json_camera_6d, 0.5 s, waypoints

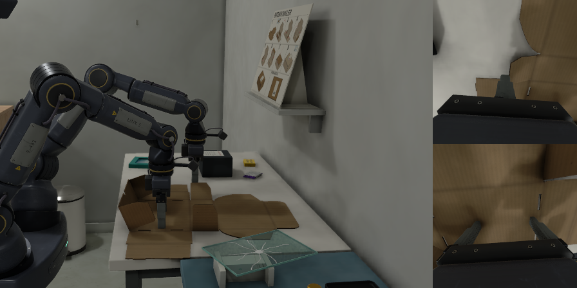R -149 197 1292, -1 98 22, 8 22 -97, 109. L -69 112 1519, -3 97 23, 7 23 -97, 0. Base. Camera 496, 3 -97 -22
{"right": {"position": [-0.149, 0.197, 1.292], "rotation": [0.996, -0.007, 0.084, 0.084, 0.222, -0.972], "gripper": 0.109}, "left": {"position": [-0.069, 0.112, 1.519], "rotation": [0.997, 0.011, 0.079, 0.075, 0.230, -0.970], "gripper": 0.000}, "base": [0.000, 0.000, 0.000]}

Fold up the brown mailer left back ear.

{"right": {"position": [-0.151, 0.210, 1.293], "rotation": [0.996, 0.001, 0.087, 0.085, 0.201, -0.976], "gripper": 0.110}, "left": {"position": [-0.065, 0.100, 1.471], "rotation": [1.000, 0.014, 0.024, 0.020, 0.225, -0.974], "gripper": 0.000}, "base": [0.000, 0.000, 0.000]}
